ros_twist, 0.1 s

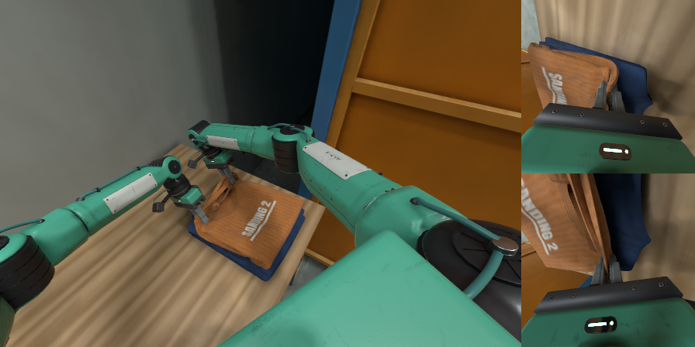R 688 -256 873, -43 -23 -88, 77 41 -48, 7. L 579 -101 871, -43 -22 -87, 77 41 -49, 7. Base. Head -32 46. Camera 126 -43 1521, 59 -37 -72, -52 -85 0

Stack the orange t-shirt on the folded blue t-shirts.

right_twist: {linear: {x: 0.007, y: -0.001, z: -0.012}, angular: {x: 0.00, y: 0.00, z: 0.00}}
right_gripper: {position: 0.005}
left_twist: {linear: {x: 0.000, y: 0.000, z: 0.000}, angular: {x: 0.00, y: 0.00, z: 0.00}}
left_gripper: {position: 0.005}
cmd_vel: {linear: {x: 0.000, y: 0.000}, angular: {z: 0.00}}
head: {pan: 0.00, tilt: 0.00}
